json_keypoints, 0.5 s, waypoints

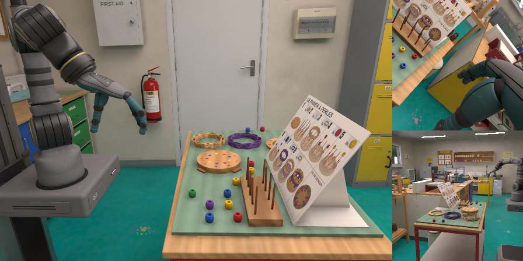R 347 -221 331, 0 0 -100, 100 0 0, 81, tips 13 -10 103, 18 89 104, 3 90 105. Base. Camera 538 -706 495, -7 94 -33, 100 6 -3
{"arm": {"points": [347.3, -220.6, 450.8, 297.1, -220.7, 330.7, 397.7, -220.7, 330.8], "thumb": [12.6, -10.3, 103.3], "index": [17.8, 89.0, 104.3], "middle": [3.4, 89.6, 105.3]}, "base": [0.0, 0.0, 0.000]}

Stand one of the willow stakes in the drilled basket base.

{"arm": {"points": [464.3, -97.1, 393.2, 415.8, -108.2, 273.0, 513.9, -86.1, 273.4]}, "base": [0.0, 0.1, 0.000]}
